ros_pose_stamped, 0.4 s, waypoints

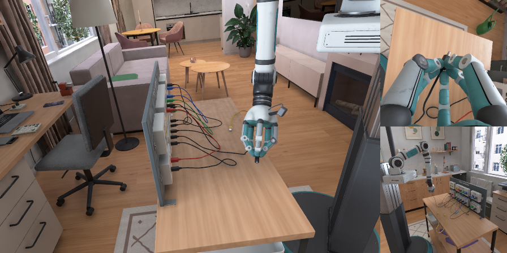R 276 421 966, -11 64 -76, 98 -5 -18, 10, tips 0 -12 145, 12 -4 145, 7 10 144, -7 12 146, -13 -6 145. Base. Camera 146 1029 1410, 45 -75 -48, -88 -47 -9
pose: {position: {x: 0.2762, y: 0.4207, z: 0.9664}, orientation: {x: -0.700, y: -0.626, z: -0.182, w: 0.291}}
gripper: {position: 0.0099}
thumb: {thumb_x: 0.0000, thumb_y: -0.0121, thumb_z: 0.1453}
index: {index_x: 0.0123, index_y: -0.0041, index_z: 0.1447}
middle: {middle_x: 0.0072, middle_y: 0.0099, middle_z: 0.1445}
ring: {ring_x: -0.0075, ring_y: 0.0124, ring_z: 0.1456}
little: {little_x: -0.0133, little_y: -0.0056, little_z: 0.1453}
base: {forward: 0.0000, left: 0.0000, turn_left: 0.000}

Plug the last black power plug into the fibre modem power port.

pose: {position: {x: 0.3335, y: 0.4190, z: 1.0047}, orientation: {x: -0.816, y: -0.452, z: -0.255, w: 0.254}}
gripper: {position: 0.0064}
thumb: {thumb_x: 0.0000, thumb_y: -0.0110, thumb_z: 0.1447}
index: {index_x: 0.0121, index_y: -0.0041, index_z: 0.1444}
middle: {middle_x: 0.0061, middle_y: 0.0087, middle_z: 0.1445}
ring: {ring_x: -0.0069, ring_y: 0.0089, ring_z: 0.1443}
little: {little_x: -0.0112, little_y: -0.0031, little_z: 0.1439}
base: {forward: 0.0002, left: 0.0001, turn_left: 0.000}
